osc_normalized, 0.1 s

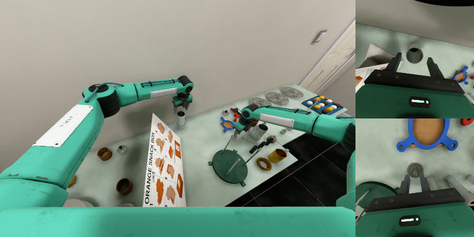R 611 -407 54, 0 0 -100, 55 -84 0, 27. L 708 -24 186, 15 7 -99, 42 -91 0, 71. Base. Head 0 47. Camera 136 -3 720, 68 0 -73, 0 -100 0

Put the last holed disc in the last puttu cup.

[0.000, 0.000, -0.020, 0.000, 0.000, 0.000, 0.50, 0.007, 0.006, -0.053, 0.000, 0.000, 0.000, -0.30, 0.000, 0.000, 0.000, 0.000, 0.000]
